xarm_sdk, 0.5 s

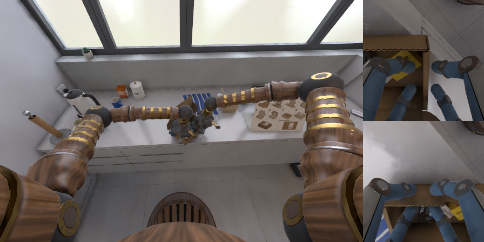R 649 -143 62, 9 11 -99, -4 99 10, 40, tips 0 -30 178, 30 0 179, 0 30 179, -30 0 179. L 578 11 65, 10 12 -99, -99 -2 -10, 48, tips 0 34 179, 34 0 179, 0 -34 179, -34 0 179. Base. Head 0 52. Camera 114 -1 828, 62 0 -79, 0 -100 0
right.set_servo_cartesian([649.4, -143.3, 61.8, 174.1, 5.5, -178.4])
right.set_gripper_position(174)
right.move_thumb(0.0, -29.9, 178.4)
right.move_index(29.5, 0.3, 178.9)
right.move_middle(0.1, 29.7, 179.0)
right.move_ring(-29.7, -0.4, 178.8)
left.set_servo_cartesian([578.0, 11.5, 65.4, -174.0, 6.5, -87.9])
left.set_gripper_position(208)
left.move_thumb(0.0, 33.7, 179.0)
left.move_index(33.6, 0.1, 178.9)
left.move_middle(-0.2, -33.7, 178.6)
left.move_ring(-33.5, 0.3, 178.8)
base.move(0.0, 0.0, 0.0)
head.move(0.0, 51.6)

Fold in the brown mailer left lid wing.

right.set_servo_cartesian([649.6, -143.3, 62.3, 174.1, 5.5, -178.4])
right.set_gripper_position(75)
right.move_thumb(0.0, -18.0, 179.0)
right.move_index(16.1, 0.3, 179.0)
right.move_middle(0.1, 16.2, 179.0)
right.move_ring(-16.7, -0.4, 178.9)
left.set_servo_cartesian([578.0, 11.4, 65.6, -173.9, 6.3, -87.9])
left.set_gripper_position(107)
left.move_thumb(0.0, 20.0, 179.0)
left.move_index(20.6, 0.2, 178.9)
left.move_middle(-0.2, -21.3, 178.7)
left.move_ring(-20.5, 0.3, 178.8)
base.move(0.1, 0.1, 0.0)
